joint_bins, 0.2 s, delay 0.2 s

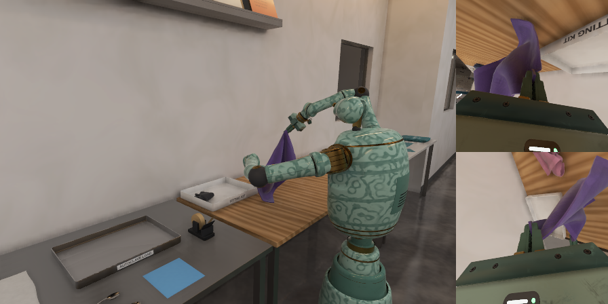R joints 164 26 -145 110 113 -40 -7, 563 -158 425, 69 14 -71, -72 10 -69, 3. L joints 78 45 -78 96 106 -47 -10, 579 102 189, 35 -69 -63, 89 46 0, 3. Torso joints 324. Base. Camera -448 1374 706, 69 -69 -22, -71 -71 -1

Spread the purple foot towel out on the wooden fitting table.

122 132 130 127 120 122 132 0 141 130 124 132 120 113 137 0 129 128 128 128
